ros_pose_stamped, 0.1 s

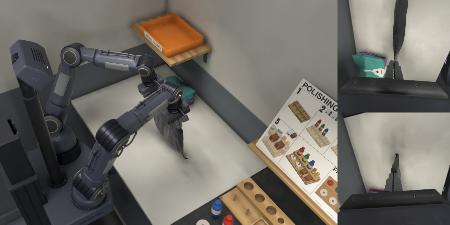R 491 -194 233, 21 0 -98, -98 -1 -21, 2. L 491 -2 231, 21 0 -98, -98 0 -21, 2. Base. Camera -160 -1043 1404, 40 57 -72, 83 -55 3
right_pose: {position: {x: 0.4913, y: -0.1938, z: 0.2327}, orientation: {x: -0.706, y: 0.700, z: -0.076, w: 0.074}}
right_gripper: {position: 0.0020}
left_pose: {position: {x: 0.4906, y: -0.0023, z: 0.2315}, orientation: {x: -0.704, y: 0.703, z: -0.073, w: 0.075}}
left_gripper: {position: 0.0019}
base: {forward: 0.0000, left: 0.0000, turn_left: 0.000}

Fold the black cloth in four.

right_pose: {position: {x: 0.5050, y: -0.1966, z: 0.2538}, orientation: {x: -0.705, y: 0.699, z: -0.084, w: 0.085}}
right_gripper: {position: 0.0015}
left_pose: {position: {x: 0.5045, y: -0.0040, z: 0.2527}, orientation: {x: -0.703, y: 0.702, z: -0.083, w: 0.082}}
left_gripper: {position: 0.0006}
base: {forward: 0.0001, left: 0.0002, turn_left: 0.000}
